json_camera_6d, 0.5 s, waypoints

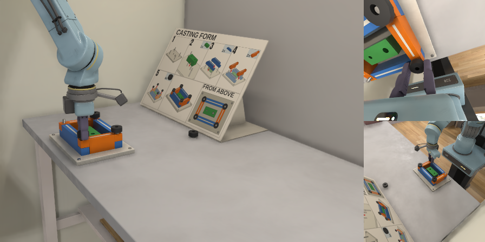R -236 32 901, -4 95 31, 42 30 -86, 27. Camera 390, 4 -95 -31
{"arm": {"position": [-0.236, 0.032, 0.901], "rotation": [0.907, -0.100, 0.408, 0.419, 0.298, -0.858], "gripper": 0.027}}

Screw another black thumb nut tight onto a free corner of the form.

{"arm": {"position": [-0.235, 0.031, 0.902], "rotation": [0.889, -0.118, 0.442, 0.456, 0.291, -0.841], "gripper": 0.042}}
